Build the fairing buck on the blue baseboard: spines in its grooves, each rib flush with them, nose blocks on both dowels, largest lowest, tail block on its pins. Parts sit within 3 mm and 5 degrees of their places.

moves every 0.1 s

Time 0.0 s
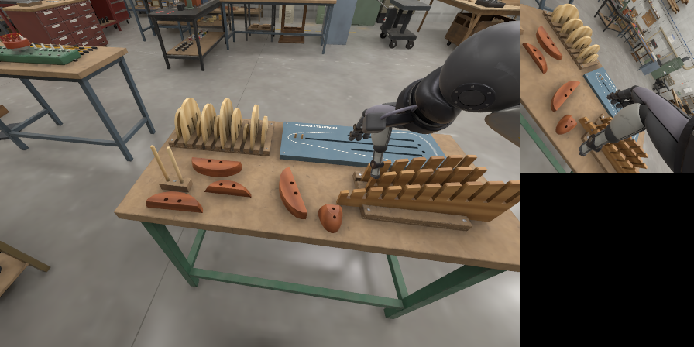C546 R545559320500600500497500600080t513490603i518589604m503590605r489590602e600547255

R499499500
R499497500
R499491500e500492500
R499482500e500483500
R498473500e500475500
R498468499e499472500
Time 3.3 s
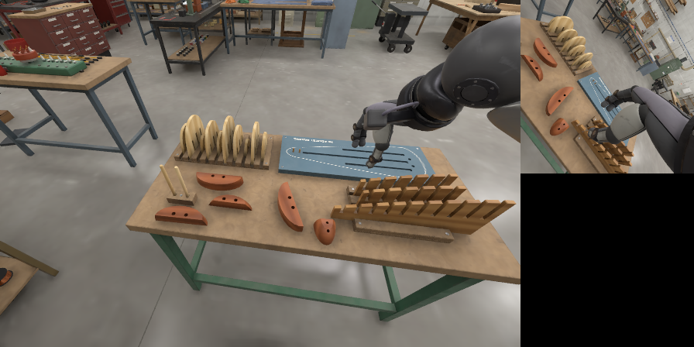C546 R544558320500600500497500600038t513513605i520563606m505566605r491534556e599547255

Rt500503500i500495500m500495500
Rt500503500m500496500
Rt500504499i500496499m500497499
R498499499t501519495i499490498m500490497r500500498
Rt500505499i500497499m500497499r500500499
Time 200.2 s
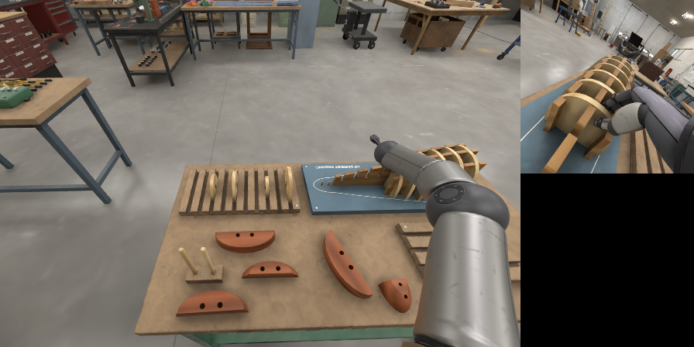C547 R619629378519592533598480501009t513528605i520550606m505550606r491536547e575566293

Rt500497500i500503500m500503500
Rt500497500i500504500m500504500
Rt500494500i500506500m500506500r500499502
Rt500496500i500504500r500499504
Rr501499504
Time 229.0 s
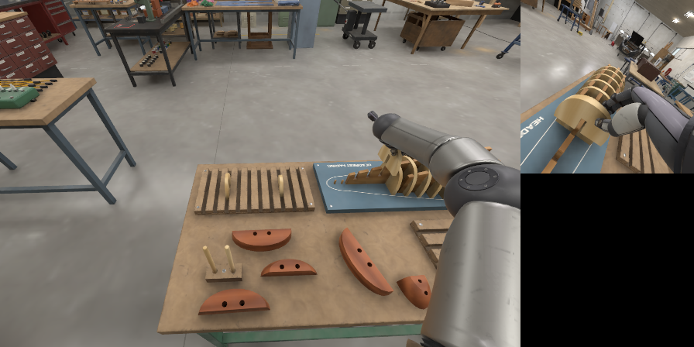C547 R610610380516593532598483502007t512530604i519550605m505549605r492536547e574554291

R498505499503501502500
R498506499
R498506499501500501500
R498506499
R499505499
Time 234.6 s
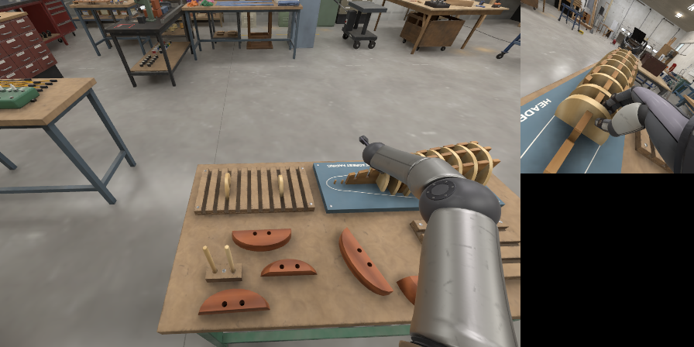C547 R609633380515592535599483502007t512530604i520550605m505550604r492536547e572565295

R498512499501500494500
hold
R498503499
hold
hold
hold
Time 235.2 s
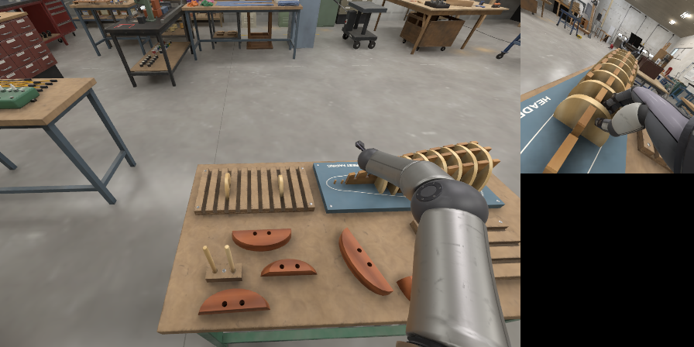C547 R609636380519591536598479501007t512530604i520550605m505550604r492536547e571567296

Rt501511497i499494498m499495498
Rt500504499i500498499m500498499
Rt500499500i500501500m500501500
Rt500498500i500502500m500502500
Rt500496500i500503500m500503500
Rt500496500i500504500m500504500
Ri500503500
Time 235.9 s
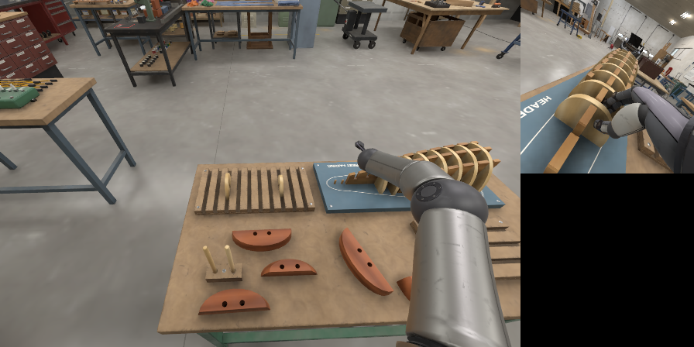C547 R609636380519591536598479502016t512526604i520555605m505554605r492536547e571567296

Rt500497500r500499503
R499497498r500499504
R498488496t501498500r500499504e507493496
R497477494t501496500i500503500m500503500r500499505
R494468494r500499504
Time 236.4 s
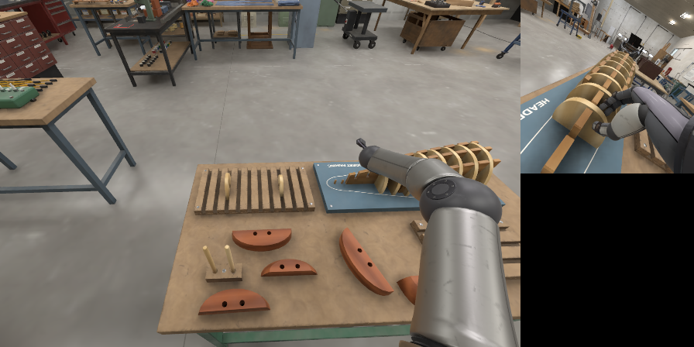C547 R609631379519591536598479501023t513522604i520557605m505557605r492534552e572564294

R488466494r500499504
R471476495499500500500
R453487496
R441495497498500500500e483488507
R436498497e480491508
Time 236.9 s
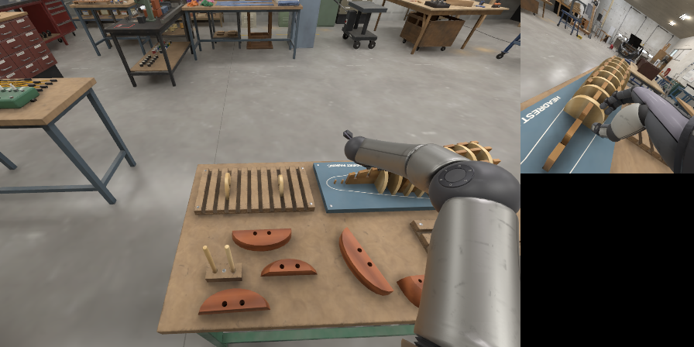C547 R593624377519592535598479502026t513520604i520559605m505558605r492534555e571555294

R436499497e478494510
R435499496499500500500e474494510
R435499496e471496511
R435499496498500501500e469498511
R435499496e469500510
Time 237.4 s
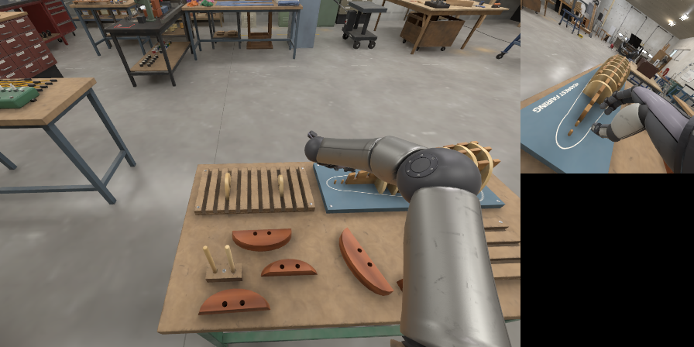C547 R566624376519592533598479502026t513520604i520559605m505558605r492534555e559553298

R436499497e466502510
R436499497499499500500e465504509
R436499496e463506509
R435499496498500500500e461509507
R436499496
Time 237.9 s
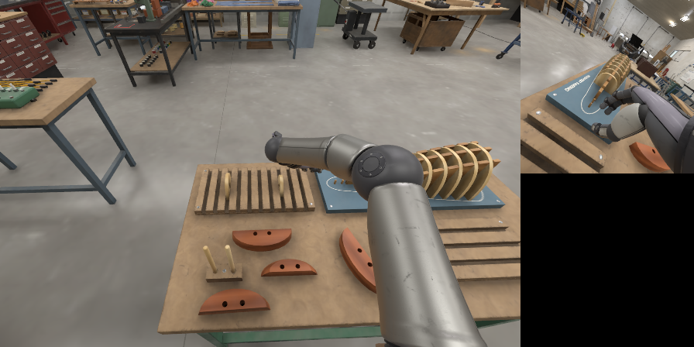C547 R538624375518593532598480503026t513520604i520559605m505558605r492534555e544555302

R439503496498500501500
R446508496
R461517497
R476522498
R490518499
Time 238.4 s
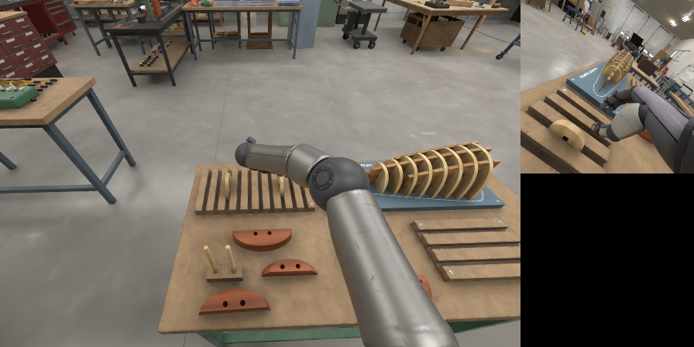C547 R520630374518594530598480503026t513520604i520559605m505558605r492534555e529562303

hold
hold
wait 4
R500499499
hold
hold
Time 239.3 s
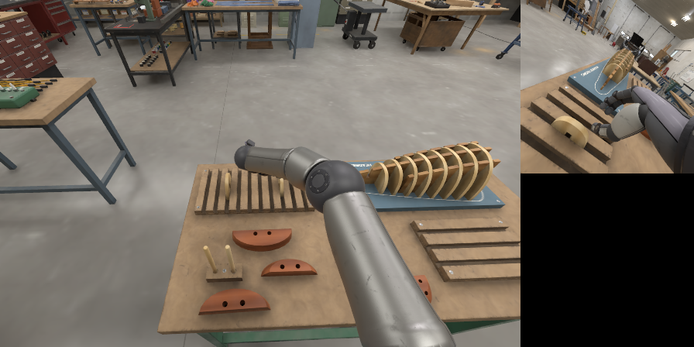C547 R520631374517594530598481503026t513520604i520559605m505558605r492534555e528564303

R500500499 B500504500
B500514500
B501527500
R495498499 B501541500
B501552500
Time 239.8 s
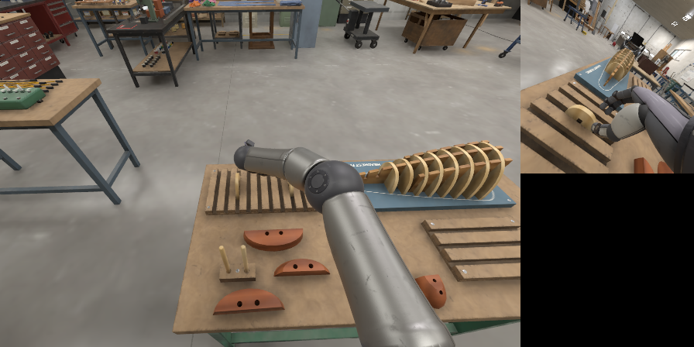C547 R519631374517594530598481503026t513520604i520559605m505558605r492534555e529564303

B501559501
B501562501
B501560500
B501555500
B501546500
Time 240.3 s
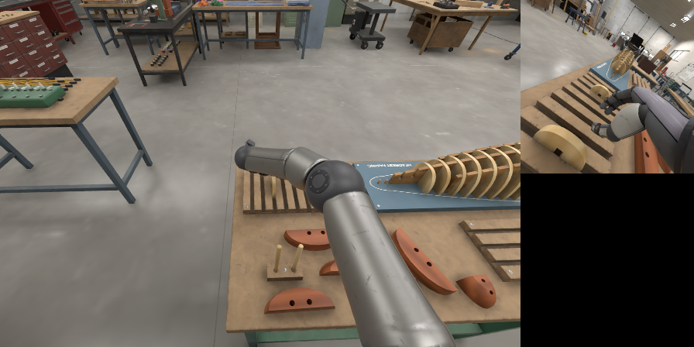C547 R520631374518594530598480503026t513520604i520559605m505558605r492534555e532564303

B501535500
B500522500
hold
hold
hold
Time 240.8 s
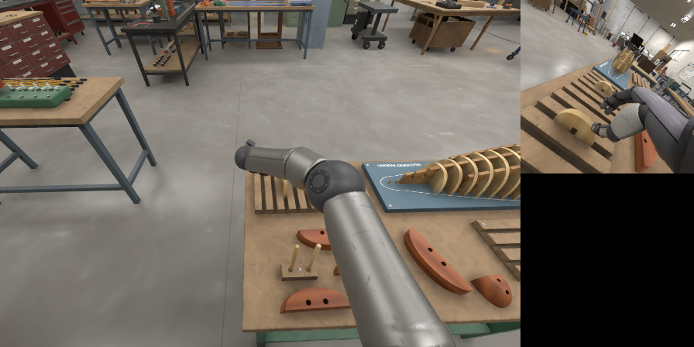C547 R520631374517594530598481503026t513520604i520559605m505558605r492534555e528564303

hold
hold
hold
hold
hold
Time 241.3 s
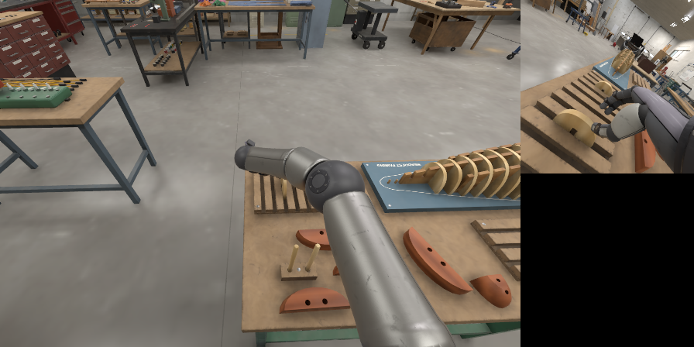C547 R520631374517594530598481503026t513520604i520559605m505558605r492534555e528564303

R500508499
R499516499
R499523499
R500524499
R500521499
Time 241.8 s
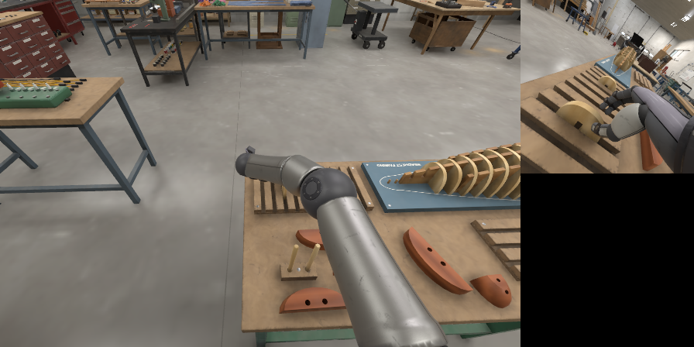C547 R520639374517594530598481503026t513520604i520559605m505558605r492534555e527568303

R500516499
R499510499
hold
hold
Rt500504500i500496500m500497500
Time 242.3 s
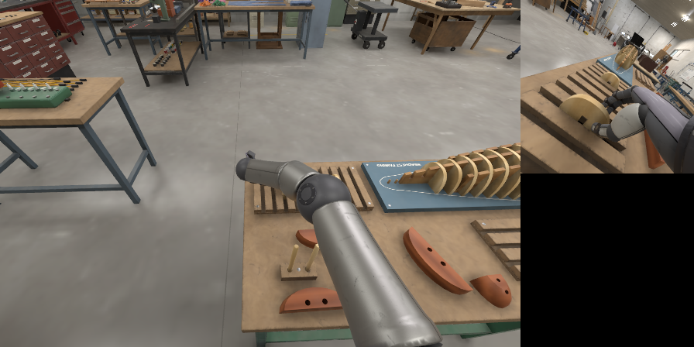C547 R520643374517594530598481503026t513520604i520559605m505558605r492534555e525572303

Rt500505500i500495500m500496500
Rt500505500i500495500
Rt500504500i500495500m500496500
Rt500503500i500495500m500496500
Rt500504500i500495500m500496500
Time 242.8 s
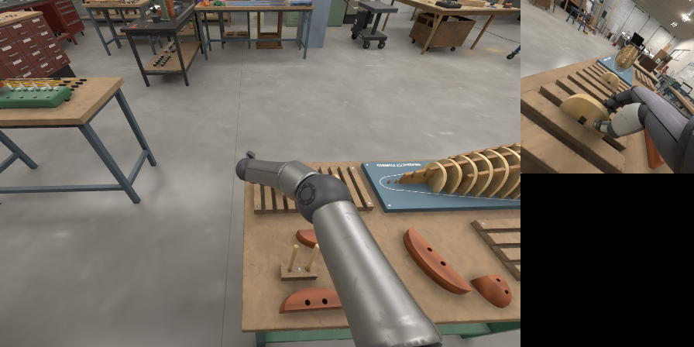C547 R520643374517594530598481503012t513526604i520551605m505552605r492534555e525572303

Rt500504500i500495500m500496500
Rt499500500i500499500m500496500
Rt500499500m500496501
Rt500501499i499498499m500499500
Rt501509498i499494499m500499499
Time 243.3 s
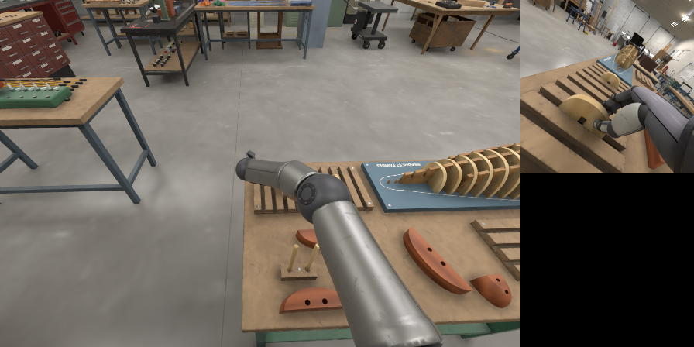C547 R520643374517594530598481503010t513526605i520549606m505549606r492534555e525572303

Rt501516495i499492497m500496497r500500498
Rt502519493i498490496m499493496
Rt502517494i498490496r500500497
hold
Rr500500498
Rr500500498
hold
Rt501517494r500500498
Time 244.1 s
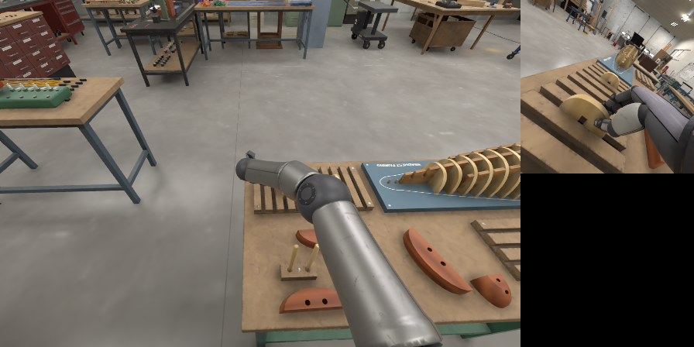C547 R520643374517594530598481503007t513529604i520548605m505548605r492534551e525572303

R500493499
R500482499r500500498
R503472499
R507465499
R520467499r500501499e524474500
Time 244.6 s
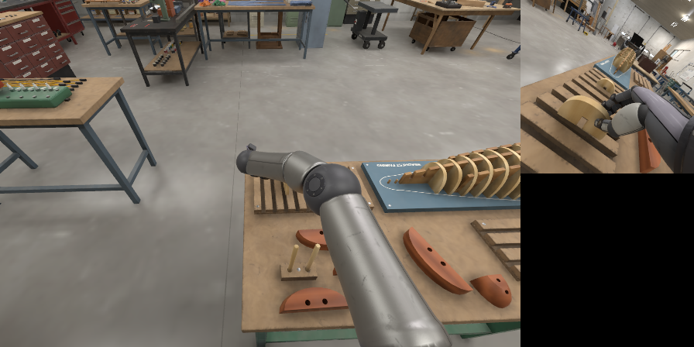C547 R522634374517594530598481503007t512529604i520548605m505549605r492534549e527566303

R540473501e535474499
R556479502e543475497
R565483503e545478495
R567484502t503517494r499501499e544481493
R567483502e543484491
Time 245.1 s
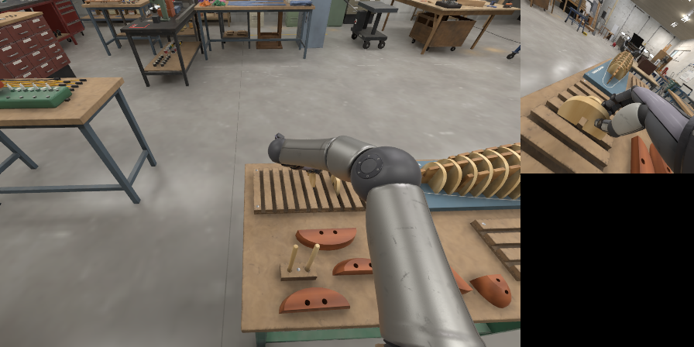C547 R546626376517594530598481503007t512529604i520548605m505549605r491535547e544556302

R567483502e541487489
R567483502e538489488
R566483502e536492487
R566483502e533494487
R562484501e530498489
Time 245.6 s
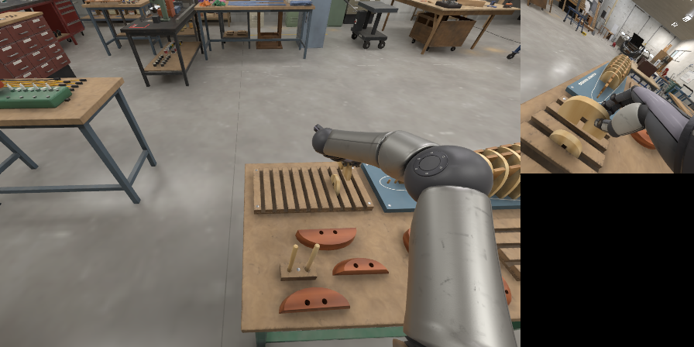C547 R575619377517594530598481503007t512529604i520548605m505549605r491536547e561551297

R555485501
R540489501
R522493500
hold
hold
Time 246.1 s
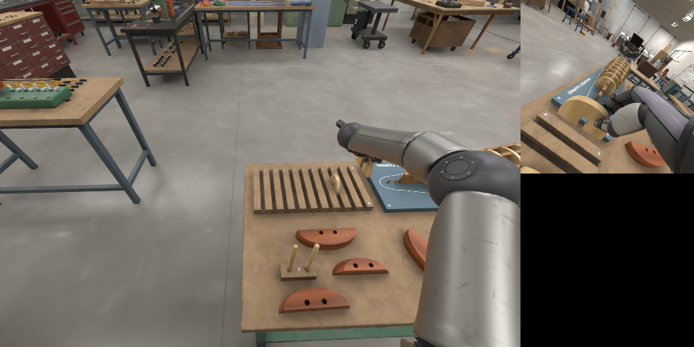C547 R588616378517594530598481503007t512529604i520548605m505549605r491536547e568551294

hold
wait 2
R499499499 B500497500
B500488500
B500475500
B500462500
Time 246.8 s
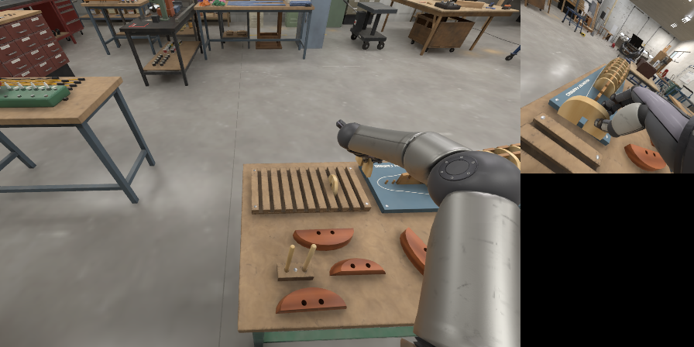C547 R589615378518594530598480503007t512529604i520548605m505549605r491536547e570551294

B500451500
B500443501
B500438501
B500436500
B499437500
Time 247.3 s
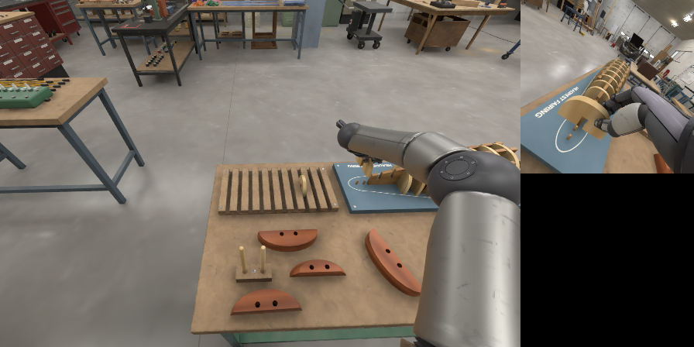C547 R588616378517594530598481503007t512529604i520548605m505549605r491536547e568551294

B499440500
B500446500
Rt504517494i498490496m500493497 B500455500
B500466500
B500478500
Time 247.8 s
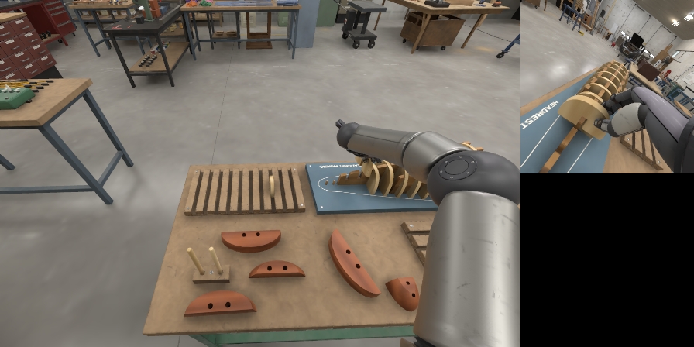C547 R587616378517594530598481503007t513529604i520548605m505548605r491536547e566551294

hold
hold
hold
R498500499500500501500 B500499500
R501503499501501503500
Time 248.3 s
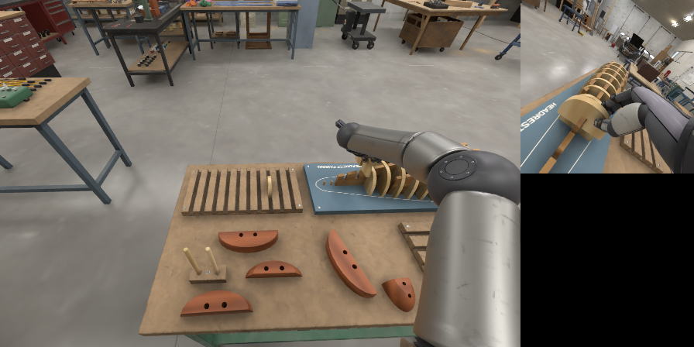C547 R588616378517594530598481503007t513528604i521548605m505548605r491536547e569551294

R501505499501502504500
R497504499502502504500
R494504499501502504500
R495504498501502504500
R498505498501502504500
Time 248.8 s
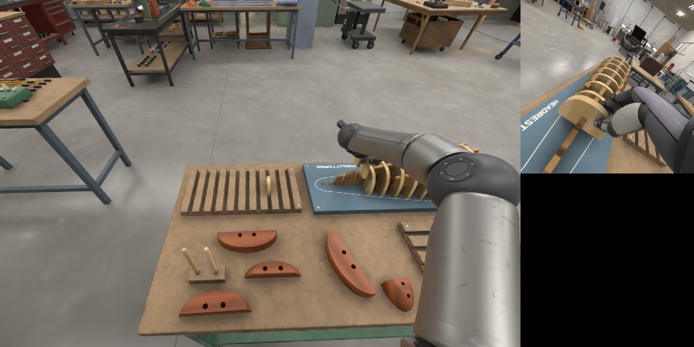C547 R587618378512594531599487500007t513528604i521548605m505548605r491536547e568552294

R499506498
R499506499
R498506499
R498505499
R499505499
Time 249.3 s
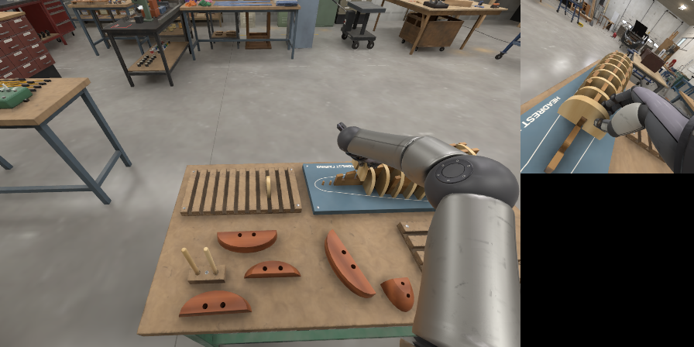C547 R587621378511594532599489499007t513528604i521548605m505548605r491536547e568553294

R499505499
R499506499
R499506499
R499506499
R499505499
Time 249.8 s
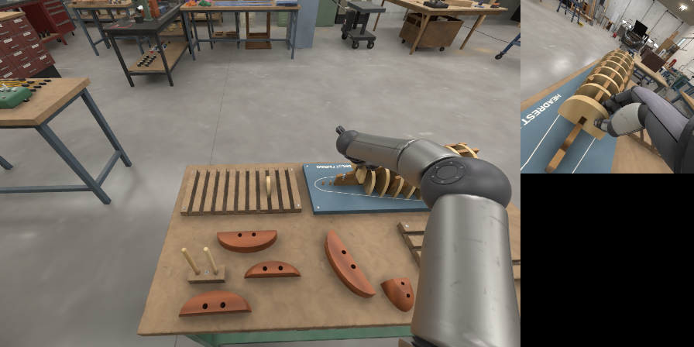C547 R587624378511594532599489499007t513528604i521548605m505548605r491536547e568555295

R499505499
R499505499t502517494i497489496
R499506499
R499506499
R499506499
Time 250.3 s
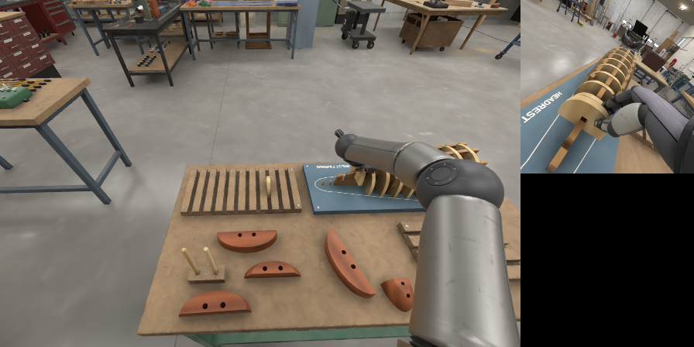C547 R587627378511594532599489499007t512528604i520548606m505548605r491536547e567556296

R499504499
hold
hold
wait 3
R500499498
R500500498501501500500
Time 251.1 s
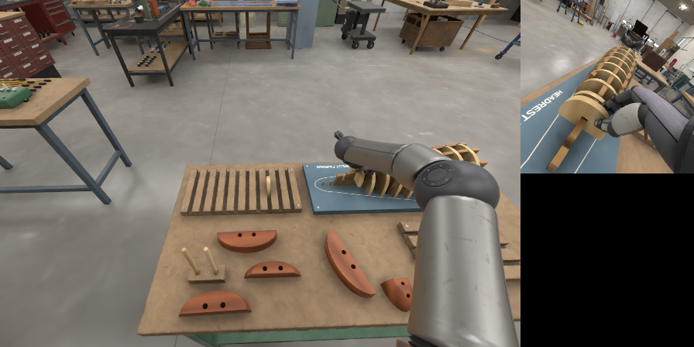C547 R587629378511594532599489499007t512528604i520548606m505548605r491536547e567557296

R501501499
R500502499
R500503499
R499503499
R500502499
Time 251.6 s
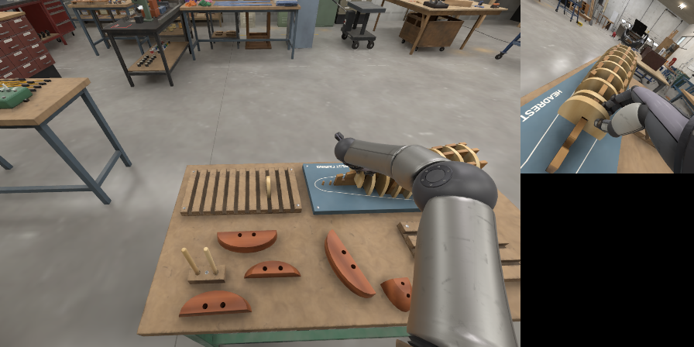C547 R587630378511594532599489498007t512528604i520548606m505548605r491536547e567558296

R500501499
R501501499
R501501499
R500501499
R499501499
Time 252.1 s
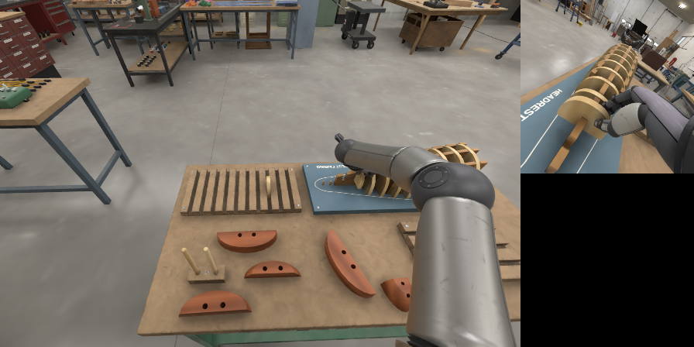C547 R588631378511594532599489498007t512528604i519547605m505548605r491536547e567559296

hold
R498500499
hold
hold
R499499499
R499500499
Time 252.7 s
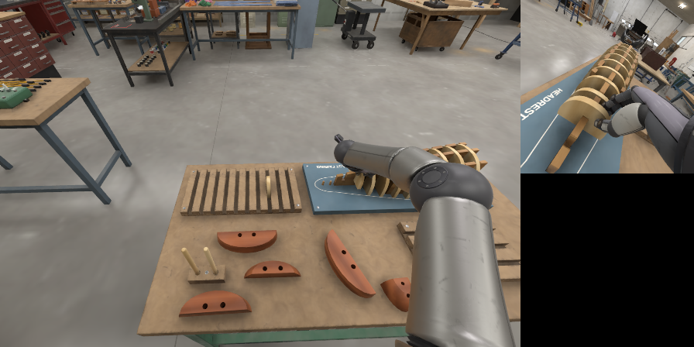C547 R587632378511594532599489498007t512528604i519547605m505548605r491536547e567559297

R499506499
R499513499
R499516498500500497500
R498514499500500494500
R498511499501500492500e493512505
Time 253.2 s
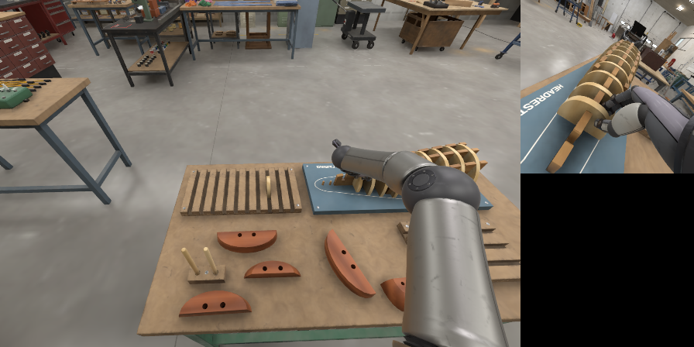C547 R587637378513594532599487498007t512528604i519547605m505548605r491536547e565562298

R498508499501500492500
R498505499500500494500
R499502499
hold
hold
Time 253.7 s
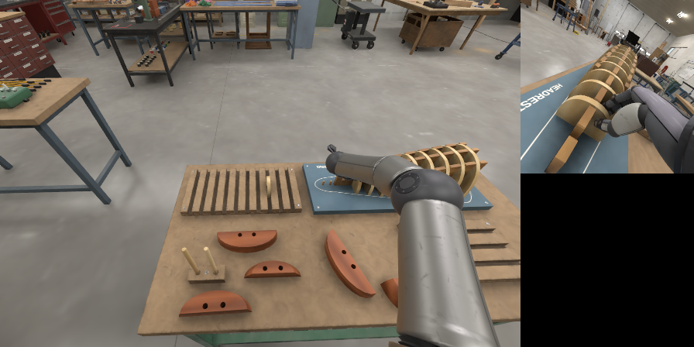C547 R587639378520592533598479498007t512528604i519548606m505548605r491536547e563565299

Rt502509498i499494498m500497499
Rt499500500i500499500m500499500
Rt500499500i500502500m500501500
Rt500497500i500503500m500503500
Rt500497500i500504500m500504500
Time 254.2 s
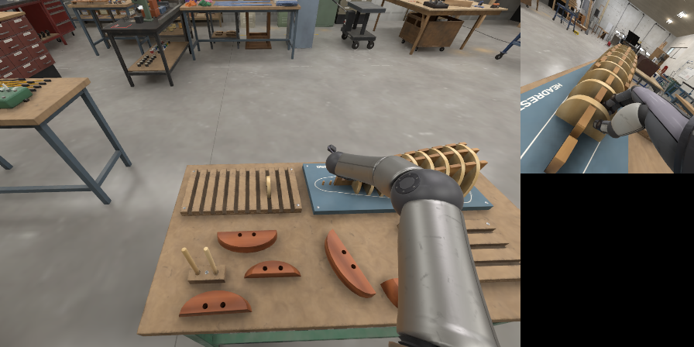C547 R588639378520592532598479498012t512526605i520550606m505551605r491536547e563565299

Rt500495500i500507500m500506500r500499502
Rt500497500r500499504
Rr501498505
Rr501499505
Rr500499504
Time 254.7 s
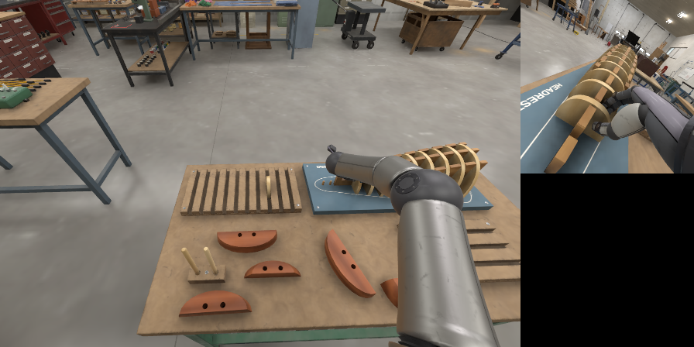C547 R587639378520592532598479498021t512522605i520557606m505556605r492534553e563565299

R498492498r500500503
R497481496i500499500r500500502
R493470494t500498500i500502499m500503500
R488463494
R474465495
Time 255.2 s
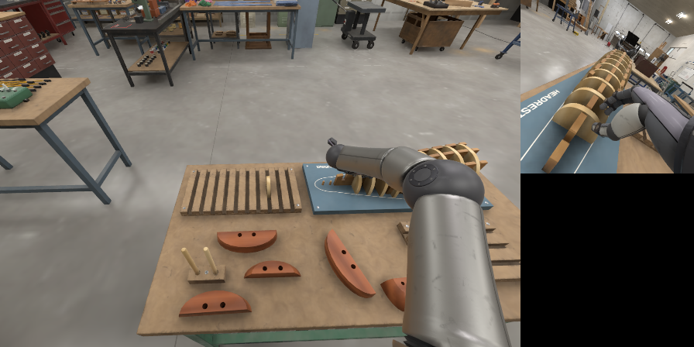C547 R585630376520592533598479498025t512521605i520558605m505558605r492534555e564558298

R457472496500499500500i500501500
R441479497499499500500e479486504
R433482498499499500500e474491506
R431483497499499501500
R432484497499499501500
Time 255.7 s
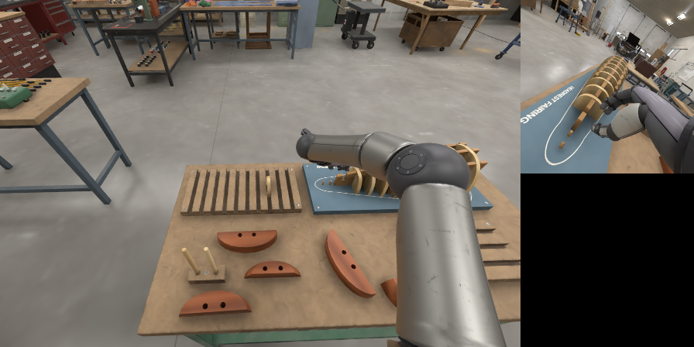C547 R560621375519593532598479500026t512520605i520559605m505559605r492534555e555551299

R432484497
R431484497499499500500
R431484497499499500500e461502505
R431484497499499501500e460505504
R432484497499499501500e458507502
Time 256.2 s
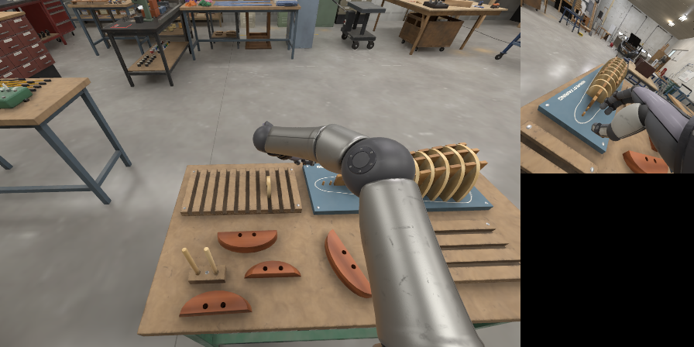C547 R531615374519593531598480501026t512520605i520559605m505559605r492534555e539551301

R432484497e454510500
R436485497499499500500e454513498
R443487497499499500500e456516497
R458490497
R476494498
